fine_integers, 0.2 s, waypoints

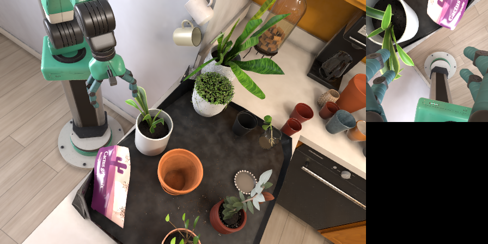R 442 165 258, 16 12 -98, 20 -98 -9, 103, tips 18 -60 146, 18 60 147, -18 60 147, -18 -60 147. Camera 916 149 891, -47 28 -84, 21 96 20
44172,16459,25811,-30076,-2848,-2564,10339,1842,-5965,14642,1842,5974,14673,-1842,5973,14673,-1842,-5971,14674

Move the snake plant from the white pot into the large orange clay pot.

45852,21657,25741,-30312,-2486,-4438,10351,1842,-5979,14639,1842,6004,14668,-1842,6004,14668,-1842,-6003,14669
